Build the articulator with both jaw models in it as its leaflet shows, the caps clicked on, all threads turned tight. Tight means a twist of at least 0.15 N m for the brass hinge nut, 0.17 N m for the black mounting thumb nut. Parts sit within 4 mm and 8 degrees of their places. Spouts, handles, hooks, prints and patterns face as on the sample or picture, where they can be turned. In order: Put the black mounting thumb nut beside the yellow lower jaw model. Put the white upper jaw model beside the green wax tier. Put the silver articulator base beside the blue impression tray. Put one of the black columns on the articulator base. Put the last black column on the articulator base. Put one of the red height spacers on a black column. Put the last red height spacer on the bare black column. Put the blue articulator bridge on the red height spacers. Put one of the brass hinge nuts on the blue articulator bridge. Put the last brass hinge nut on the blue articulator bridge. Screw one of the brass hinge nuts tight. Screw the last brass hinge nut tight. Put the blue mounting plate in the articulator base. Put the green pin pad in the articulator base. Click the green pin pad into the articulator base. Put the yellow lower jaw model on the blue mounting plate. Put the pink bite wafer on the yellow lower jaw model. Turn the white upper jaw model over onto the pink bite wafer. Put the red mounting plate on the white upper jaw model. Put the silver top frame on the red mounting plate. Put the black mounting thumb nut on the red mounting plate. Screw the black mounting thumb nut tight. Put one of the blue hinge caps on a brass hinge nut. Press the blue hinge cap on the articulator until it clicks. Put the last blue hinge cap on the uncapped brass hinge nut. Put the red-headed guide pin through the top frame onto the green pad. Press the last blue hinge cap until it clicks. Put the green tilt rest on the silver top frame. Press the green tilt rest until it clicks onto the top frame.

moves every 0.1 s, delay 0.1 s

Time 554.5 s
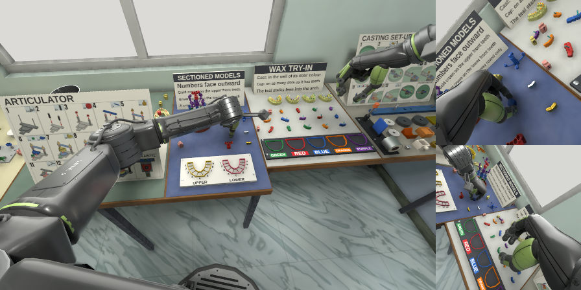C551 R589573359500600501433499575023t515528624i524566625m506566625r490540566l478540559e621530269 L512634379499600499496499400005t515468625i516440626m506456574r490460566l478461559e444579316

Lm500500497r500500497
Lm500500497r500500497l501500497
Lm500500497
Lm500500497r500500497
Lm500500497r500500497l500500498
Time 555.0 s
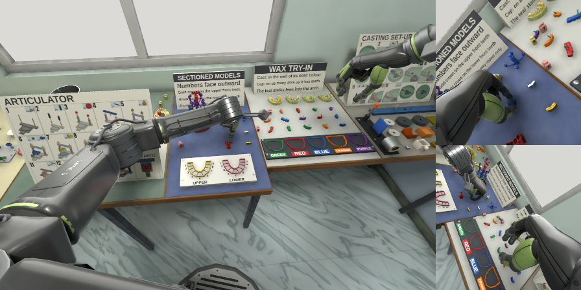C551 R589573359500600501433499575023t515528624i524566625m506566625r490540566l478540559e621530269 L512634379499600499496499400004t515467624i516440626m506456569r490460561l479461555e444579316

L499499498
L499495498m500500497r500499497l500499498
L498489499
L497478499m500500497l500499499
L495469498500501500500
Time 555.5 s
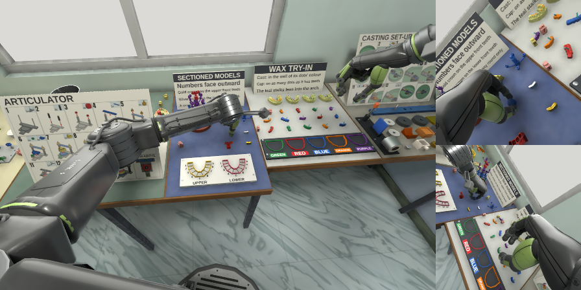C551 R589573359500600501433499575023t515528624i524566625m506566625r490540566l478540559e621530269 L512629378499600499496499400004t515467624i516440626m507456565r490459558l479460552e443578317

L488465494500502500500m500499498r500499499l500499499
L480465489500503500500
L470464485500504500500e465484500
L464464483500506500500r499499499l500499499
L460463483500506500500
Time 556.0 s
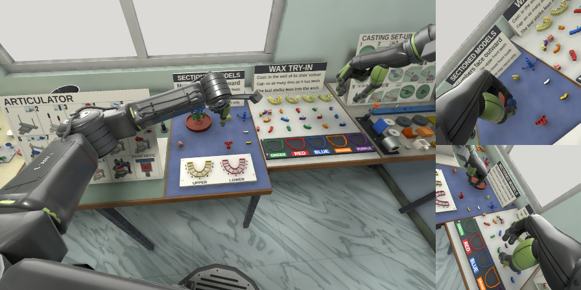C551 R589573359500600501433499575023t515528624i524566625m506566625r490540566l478540559e621530269 L502612374499600500490500400004t515467624i516440626m507455563r490458557l478459551e432572317

L460463483499506500500
L461463485499506500500
L461462486499506500500
L461462486499506500500
L461462485500506500500
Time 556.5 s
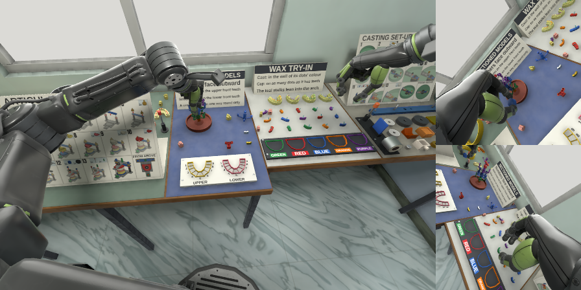C551 R589573359500600501433499575023t515528624i524566625m506566625r490540566l478540559e621530269 L479590365500600500478499402004t515467624i516440626m507455563r490458556l478458551e407561310

L461462485500507500500e468480481
L462462486499506500500
L462462486499506500500
L462462486500506500500
L462463486500506500500
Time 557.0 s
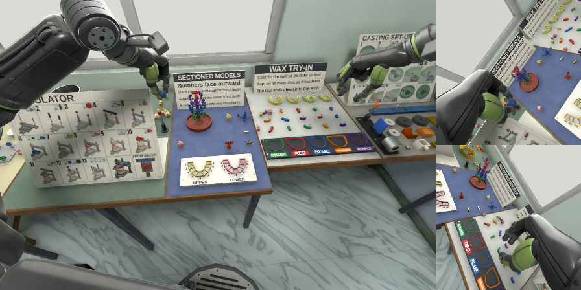C551 R589573359500600501433499575023t515528624i524566625m506566625r490540566l478540559e621530269 L458569357500600500467500406004t515467624i516440626m507455563r490458556l478458551e391552298

L464466487499506500500
L471477489499505500500
L480489492500503500500
L489500496t503488496r500499500
L496506498
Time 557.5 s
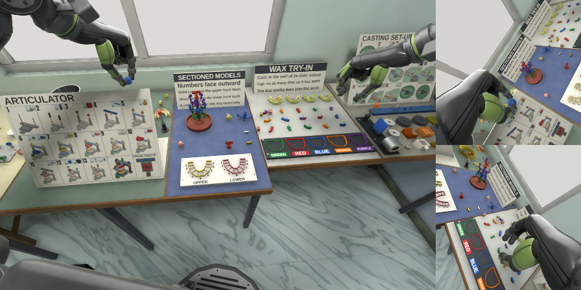C551 R589573359500600501433499575023t515528624i524566625m506566625r490540566l478540559e621530269 L445559353500600500460500408004t515467624i516440626m507455563r490458556l478458551e384549290

hold
hold
hold
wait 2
L501500499
L502500499
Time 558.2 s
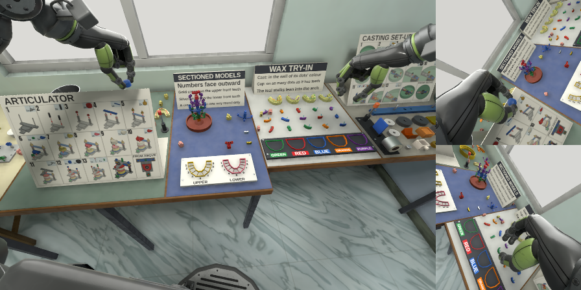C551 R589573359500600501433499575023t515528624i524566625m506566625r490540566l478540559e621530269 L445560352500600500460500408004t517466624i516440626m507455563r490457556l478458551e383549289

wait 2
L500499498
hold
B500503501
B500511504
B499523508
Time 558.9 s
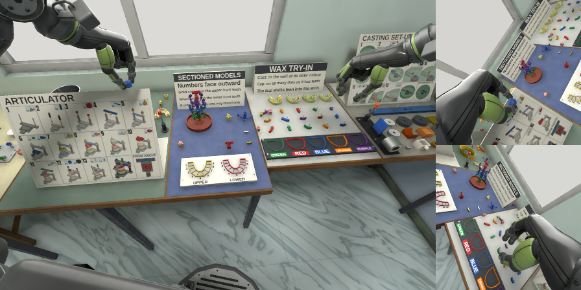C551 R589573359500600501433499575023t515528624i524566625m506566625r490540566l478540559e619530270 L445561352500600500460500408004t517466624i516440626m507455563r490457556l478458551e381549289

B499535512
Lt500488496 B499545515
B498552518
B498555519
B498556519
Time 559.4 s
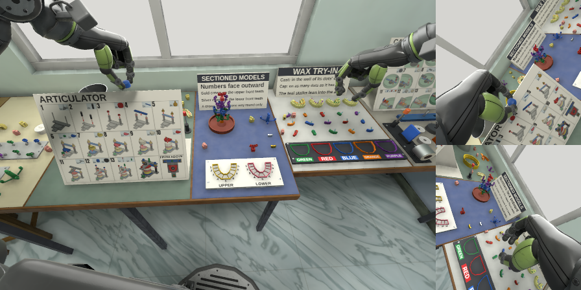C551 R588573359500600501433500574023t515528624i524566625m506566625r490540566l478540559e618530271 L444561352500600500460500408004t515466624i516440626m507455563r490457556l478458551e379549288

B498553518
B498547517
B499539514
B500530510
B500519506
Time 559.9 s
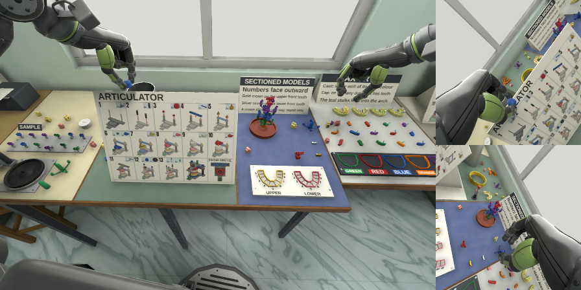C551 R590572359500600501433500574023t515528624i524566625m506566625r490540566l478540559e623530269 L446561352500600500460500408004t515466624i516440626m507455563r490457556l478458551e385549289

B500508503
B500508503
B502517506
R497498499 B503530511
B504541515
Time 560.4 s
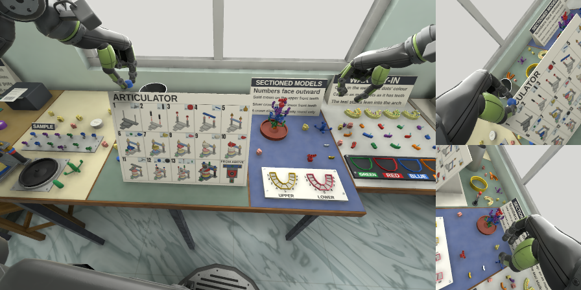C551 R589573359499600501434499575023t515528624i524566625m506566625r490540566l478540559e619531270 L445560352499600500460500408004t515466624i516440626m507455563r490457556l478458551e381549290

Lt502488497 B505549517
B506554519
B506556519
B505554519
B504549517
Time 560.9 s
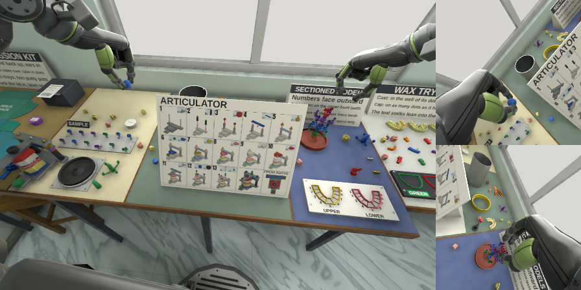C551 R589573359500600501433500574023t515528624i524566625m506566625r490540566l478540559e622530269 L445561352500600500460500408004t516466624i516440626m507455563r490457556l478458551e384549288

B504542515
B503533512
B502521508
B501510504
hold
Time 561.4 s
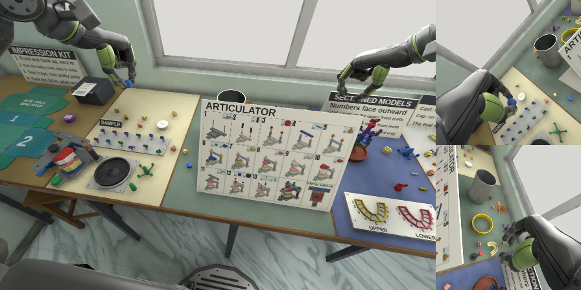C551 R590572359501600501433500575023t515528624i524566625m506566625r490540566l478540559e624530268 L446561352501600500460500408004t516466624i516440626m507455563r490457556l478458551e386549289

hold
hold
hold
hold
hold
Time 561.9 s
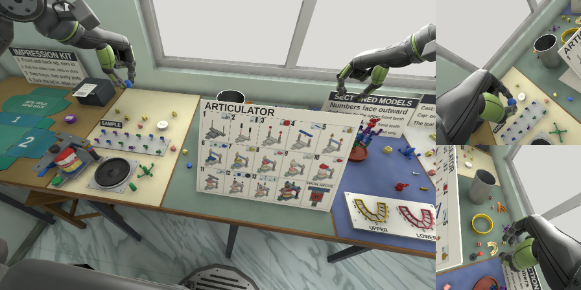C551 R589573359500600501433499575023t515528624i524566625m506566625r490540566l478540559e621530269 L445561352500600500460500408004t516466624i516440626m507455563r490457556l478458551e383549289

hold
hold
R501506498 L496503498
R500515499 L487509497500499500500
R498529499 L476517495500498500500
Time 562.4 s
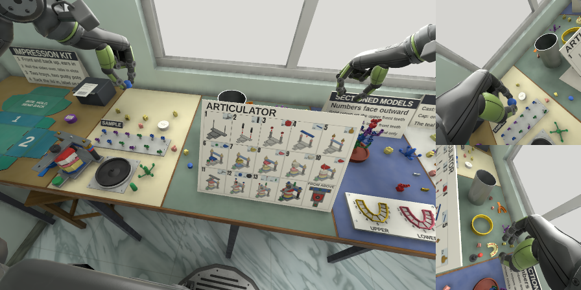C551 R589574359500600501433499575023t515528624i524566625m506566625r490540566l478540559e621531269 L444561352500600500460500408004t516466624i516440626m507455563r490457556l478458551e383550288

R497540499500499500500 L467523494500498500500
R497545499e501517503 L461527494500497500500t503488496
R498542499500499500500e499515506 L460528493500497500500
R499532499 L460529493500497500500
R499520499 L460530494500497500500
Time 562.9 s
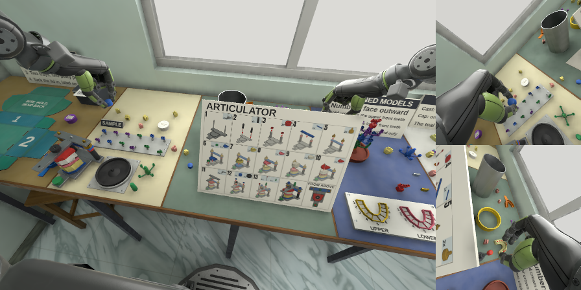C551 R588595359500600500432500574023t515528624i524566625m506566625r490540566l478540559e623539270 L426575349500600500464499407004t517466624i516440626m507455563r490457556l478458551e374549269

R500509499 L459530494500497500500
L459530493500497500500
L461529493500497500500
L464528494500497500500
L472527496
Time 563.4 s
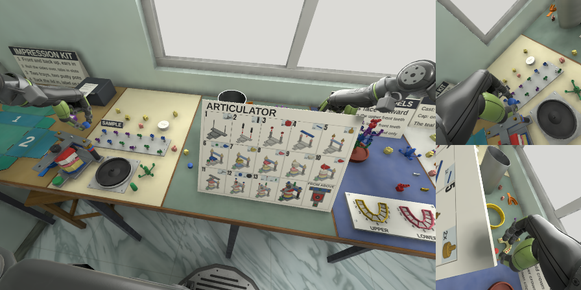C551 R588600360500600500432500574023t515528624i524566625m506566625r490540566l478540559e623542271 L404592346499600499469499405004t517466624i516440626m507455563r490457556l478458551e370542252

L481524497500499500500
L490517497500499500500
L497509497t500488496
L500503498
L501500499
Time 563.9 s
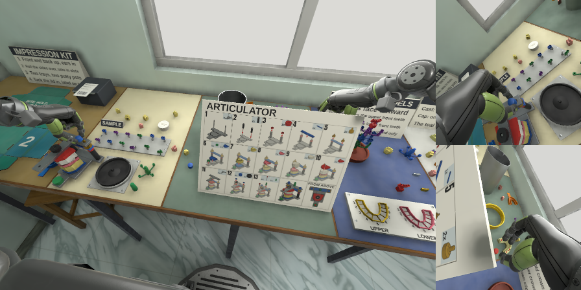C551 R588600360500600500432500574023t515528624i524566625m506566625r490540566l478540559e623542271 L394603344499600499472499404004t517466624i516440626m507455563r490457556l478458551e370540249

hold
hold
L501498500
L502498502501500500500
L502498503
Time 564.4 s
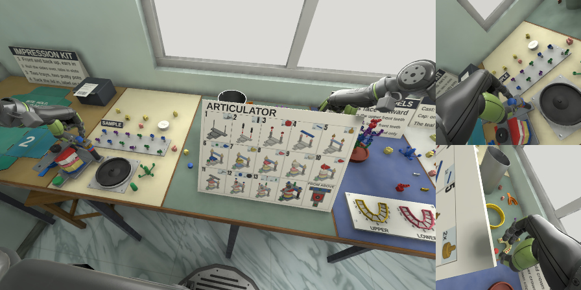C551 R588600360500600500432500574023t515528624i524566625m506566625r490540566l478540559e623542271 L394604344499600499472499404004t516466624i516440626m507455563r490457556l478458551e370541250

L502498503
L501498502
L501499501
hold
hold
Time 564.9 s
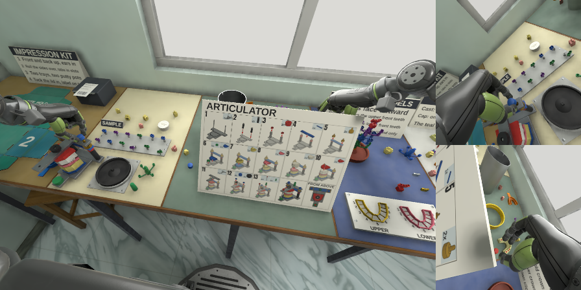C551 R588600360500600500432500574023t515528624i524566625m506566625r490540566l478540559e623542271 L395604346499600500472500404004t516466624i516440626m507455563r490457556l478458551e370542251

L501499499
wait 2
L501500499501500501500
L501501499
L500502498
L500503499
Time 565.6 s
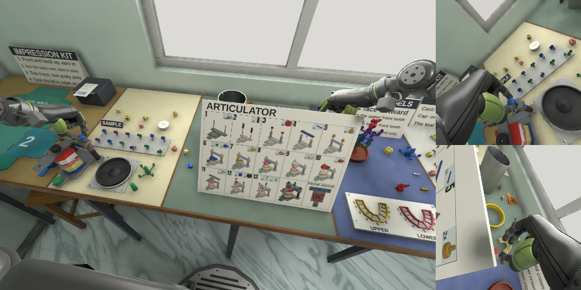C551 R588600360500600500432500574023t515528624i524566625m506566625r490540566l478540559e623542271 L395604347498600501471500404004t516466624i516440626m507455563r490457556l478458551e370542251

L500503499
L501502499
L501502499
L501502498
L501501498
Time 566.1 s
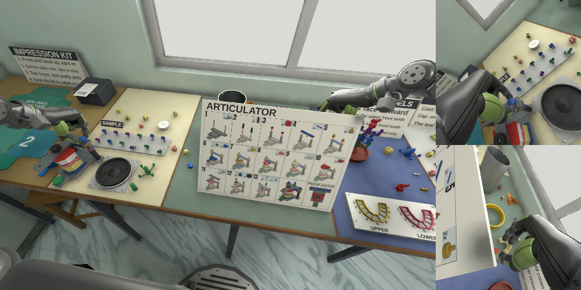C551 R588600360500600500432500574023t515528624i524566625m506566625r490540566l478540559e623542271 L395606346498600501471500404004t516466624i516440626m507455563r490457556l478458551e370542251

hold
hold
L500499499
hold
Lt501491498i501508498
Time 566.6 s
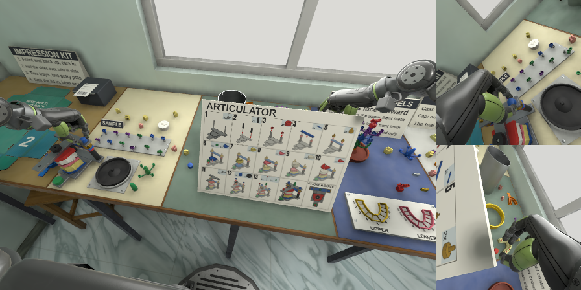C551 R588600360500600500432500574023t515528624i524566625m506566625r490540566l478540559e623542271 L395607346498600501472500404004t516466624i516440626m507455563r490457556l478458551e370542251

Lt500497499i500503499
Lt500501500i500499500
Lt500503500i500497500
Lt500504500i500496500
hold
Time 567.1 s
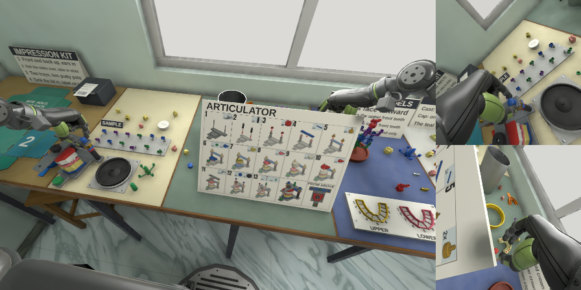C551 R588600360500600500432500574023t515528624i524566625m506566625r490540566l478540559e623542271 L395607346498600501472500404008t516469624i516437626m507455563r490457556l478458551e370542251

Lm500500502r500501502l500501501
Lm500501506r500500504l501503503
L501498499m500501504r500501504l500501504
L501495499m500501507r500503504l500501503
L501491499i499500499r500503504l501501506
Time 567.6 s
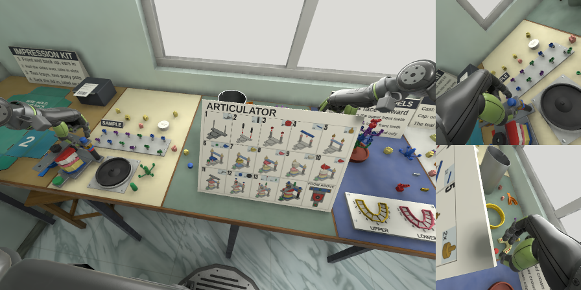C551 R588600360500600500432500574023t515528624i524566625m506566625r490540566l478540559e623542271 L395606346498600501471500404011t516471624i516434626m507456568r490459560l478460554e370542251

L500490499m500500505r500502504l501501505
L500490499t499501500r500500502
Lm500500502r500500502
hold
L501499499r500499502
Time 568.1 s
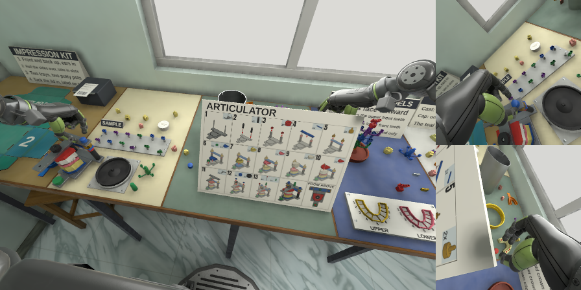C551 R588600360500600500432500574023t515528624i524566625m506566625r490540566l478540559e623542271 L395603347498600501472500404011t515472624i515434625m507456574r490461565l479461559e370541251

Lt500495500i500504500
hold
hold
Lt500496500i500504500
Lt500496500i500504500
Lt500496500i500504500
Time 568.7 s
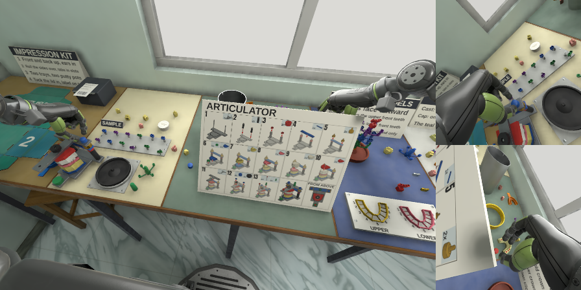C551 R588600360500600500432500574023t515528624i524566625m506566625r490540566l478540559e623542271 L395603347498600501472500404004t515467624i515438625m507456574r490460566l479461559e370541251

Lt500496500i500504500
Lt500496500i501504500
Lt500496500i501504500
Lt500496500i501505500
Lt500496500i500504500
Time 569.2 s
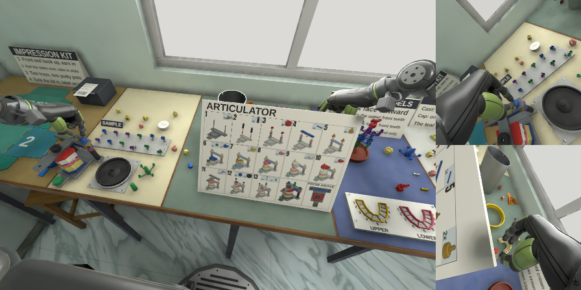C551 R588600360500600500432500574023t515528624i524566625m506566625r490540566l478540559e623542271 L395603347498600501472500404000t515461624i516444625m507456574r490460566l479461559e370541251

Lt500497499i500503499
Lt501487495i502512495m500500498r500500498l500500499
L501498499t502484494i503515494m500500497r500500497l501500497
Lt501494498i501506498m500500497r500500497
Lt500496499i500503499m500500497r500500497
